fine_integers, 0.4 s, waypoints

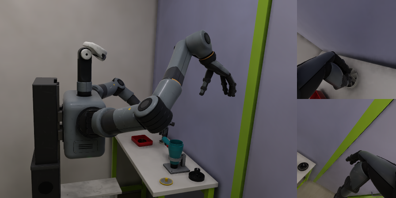R 540 -276 524, 0 0 -100, 100 0 0, 96, tips 17 -13 122, 29 106 123, 6 107 125, -18 107 121. L 645 468 29, 1 1 -100, -54 -84 -1, 9, tips 17 -33 123, 24 -57 125, 6 -59 124, -13 -40 65. Base. Camera -50 -1192 717, 31 92 -22, 95 -31 6
53982,-27614,52392,-22218,-22204,1,9600,1685,-1274,12192,2906,10598,12349,560,10701,12461,-1797,10680,12108,64502,46799,2913,-30077,8737,-61,888,1681,-3260,12322,2438,-5692,12459,560,-5904,12419,-1314,-4029,6543,0,0,0

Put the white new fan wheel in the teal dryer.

53978,-27616,52396,-22221,-22202,-3,9600,1682,-1267,12195,2905,10594,12350,560,10698,12462,-1797,10677,12109,64532,46809,4800,-30076,8739,-61,0,1781,-3960,12122,2438,-5281,12330,560,-5552,12287,-1316,-4029,6123,3,0,3
